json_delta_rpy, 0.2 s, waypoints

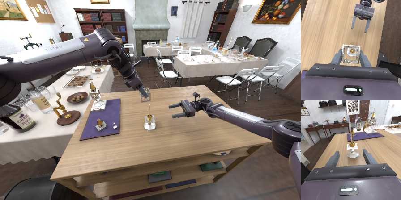R 601 -120 122, -15 97 -18, 99 15 -1, 74. L 593 47 265, 16 -47 -87, -95 -31 0, 52. Base. Camera 144 2 556, 80 2 -61, 3 -100 0

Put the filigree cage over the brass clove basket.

{"right": {"position": {"x": 0.3, "y": -0.8, "z": -0.2}, "rotation": {"roll": -0.1, "pitch": 0.0, "yaw": 0.0}}, "left": {"position": {"x": -9.9, "y": -25.2, "z": -16.1}, "rotation": {"roll": 0.1, "pitch": 0.1, "yaw": -8.5}, "grip": 0.41}, "base": {"forward": 0.0, "left": -0.1, "turn_left": 0.0}}
